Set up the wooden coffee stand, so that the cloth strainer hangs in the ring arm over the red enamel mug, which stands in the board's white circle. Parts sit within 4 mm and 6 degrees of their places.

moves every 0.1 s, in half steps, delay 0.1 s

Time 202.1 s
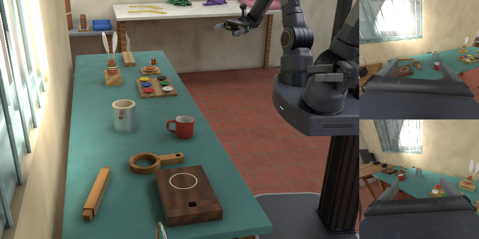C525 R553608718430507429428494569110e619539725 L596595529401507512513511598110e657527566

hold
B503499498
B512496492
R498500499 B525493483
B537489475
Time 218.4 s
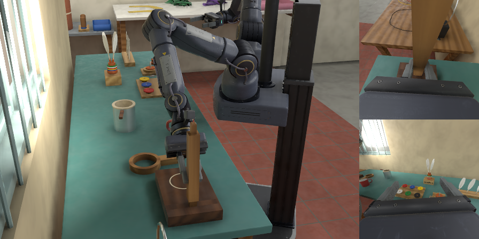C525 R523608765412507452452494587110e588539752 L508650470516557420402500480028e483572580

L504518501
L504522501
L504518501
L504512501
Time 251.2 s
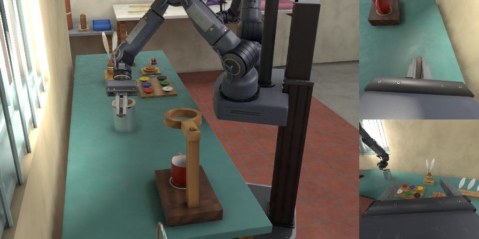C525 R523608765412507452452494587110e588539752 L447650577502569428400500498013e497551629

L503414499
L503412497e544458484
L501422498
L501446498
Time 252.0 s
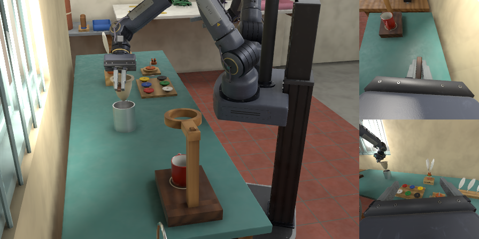C525 R523608765412507452452494587110e588539752 L447626577502569428400500498013e509539623

hold
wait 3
L504492489500504500500
L509482476500508500500
L516466455500514500500
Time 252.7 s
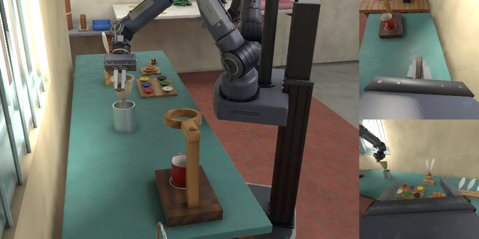C525 R523608765412507452452494587110e588539752 L448626576501569428400500500013e509538623

L523452436498520499500
L527444425498522499500
L528442421498522499500
L528442421498524499500
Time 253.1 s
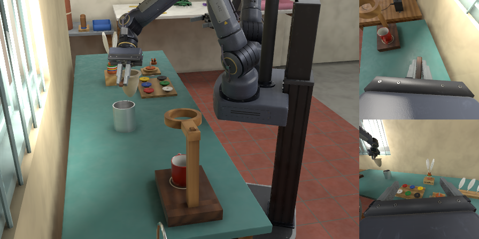C525 R523608765412507452452494587110e588539752 L452615563490569428401501514013e520531612

L529442419498524499500
L530444417498524499500
L530446415498526499500
L531446413498526499500
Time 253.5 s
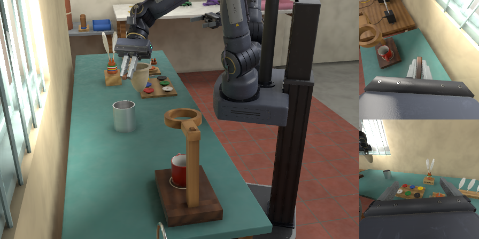C525 R523608765413507452452494587110e588539752 L458603545478568430405502532013e537525592

L532450416498524499500
L532452416496524499500
L531452413496524499500
L532456412498522499500e580560420
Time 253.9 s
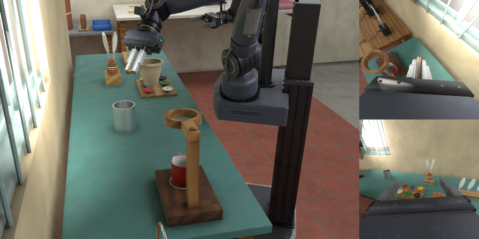C525 R523608765413507452452494587110e588539753 L464593527465567435413503549013e558532565

L533460414498524499500
L533468414498524499500
L534472410498524499500
L535482408498524499500e550560456
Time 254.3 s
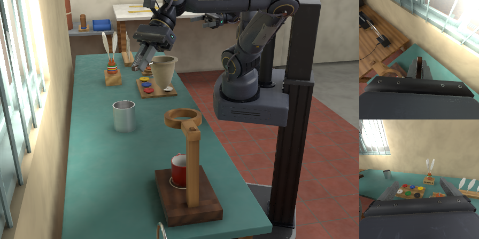C525 R523608765413507452452494587110e588539752 L470586511456567440422504562013e574545551

L534496412496524499500e542564455
L529516419496524499500
L525530430498522499500
L517530453498516499500
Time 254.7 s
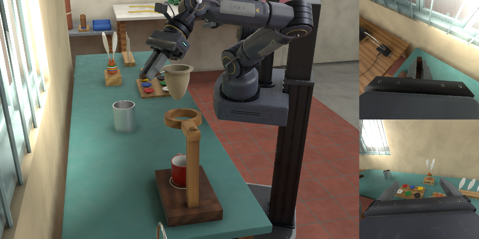C525 R523608765413507452452494587110e588539753 L478586491446567449435506576013e583558542

L512526472498510499500
L506514489
hold
hold
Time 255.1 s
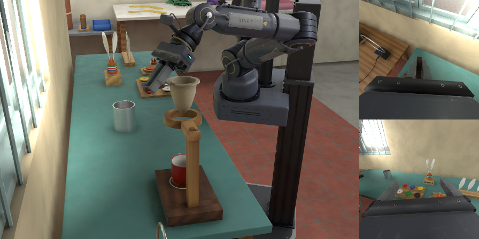C525 R523608765412507452452494587110e588539753 L480591485443566452440507580013e586565538

hold
hold
L499498502
L499496504
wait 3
L502508501
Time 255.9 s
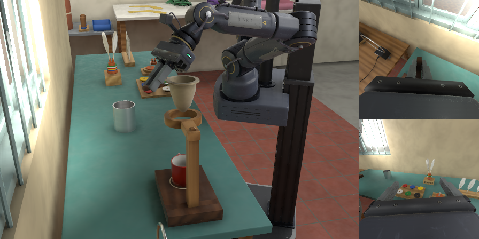C525 R523608765412507452452494587110e588539753 L479590486443566452440507580013e586565538

L502520501
L500540500
L500554500
L502560501500502500500e508526490
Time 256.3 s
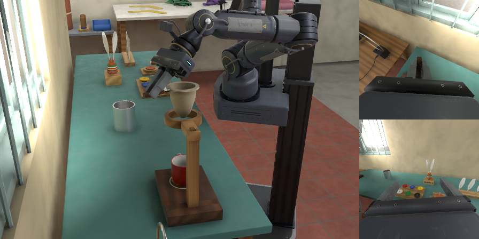C525 R523608765412507452452494587110e588539753 L479596486443566452440507580013e587566538

L502562501e508528488
L500560500e503522491
L499552502e503516492
L502540501
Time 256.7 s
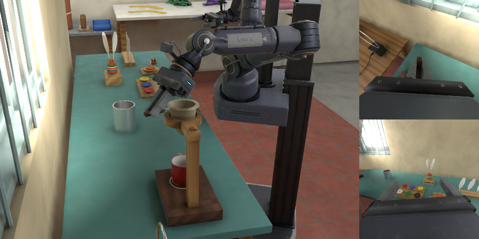C525 R523608765412507452452494587110e588539752 L480608485442566452441507580013e588571536

L502530501
L502518501
L500508500
hold
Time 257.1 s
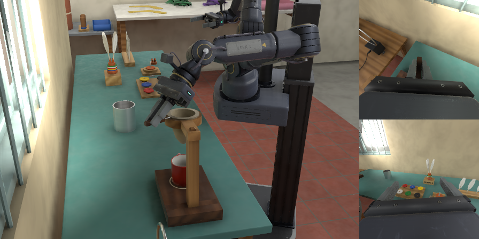C525 R523608765412507452452494587110e588539753 L480615486442566452441507580013e589573535

L500502500
hold
hold
L500500500500500500517
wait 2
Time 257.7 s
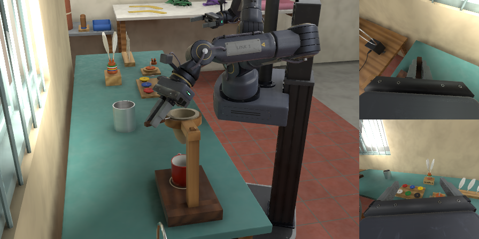C525 R523608765412507452452494587110e588539753 L480615486443567452441507580013e588573535

hold
hold
hold
L502498501
L507490505
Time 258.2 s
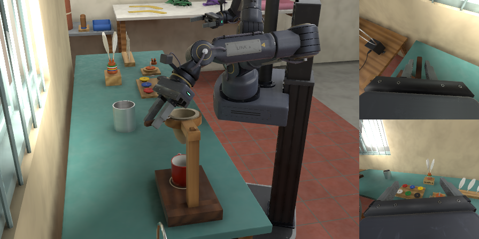C525 R523608765412507452452494587110e588539753 L480615486443567452441507580030e588573535

L513480511500500500508
L524464521
L532450529500500500512
L536446530e536484530
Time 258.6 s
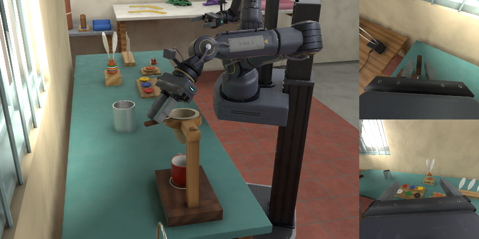C525 R523608765412507452452494587110e588539753 L482611488443567452441507580035e591571537

L535448532e537492528
L534454529
L532458529
L531462526
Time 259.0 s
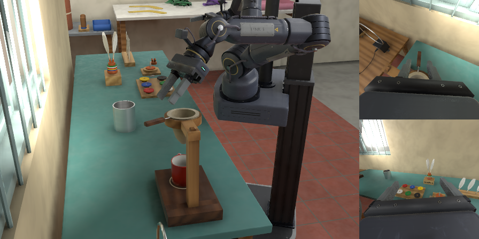C525 R523608765412507452452494587110e588539752 L490600494443567452441507580042e599568544

L531464526
L531466526
L528468523
L519476518
